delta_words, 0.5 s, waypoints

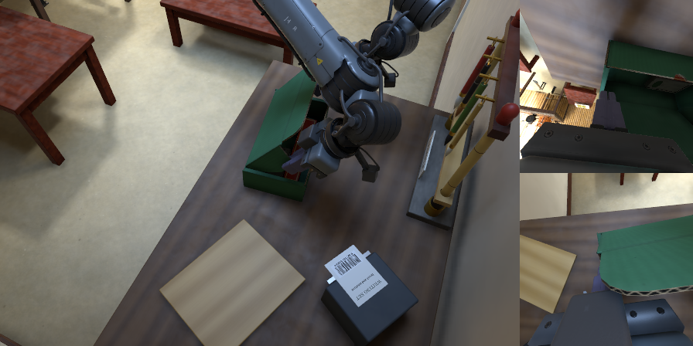R 63 646 437, -54 82 17, 30 0 95, 2. L 132 647 650, -58 79 19, -30 0 -95, 2. Base. Camera 760, 0 84 54, 100 0 0

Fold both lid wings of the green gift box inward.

R right 1 down 2 tipaway 0 close 2 L right 1 down 2 open 20 B500500500
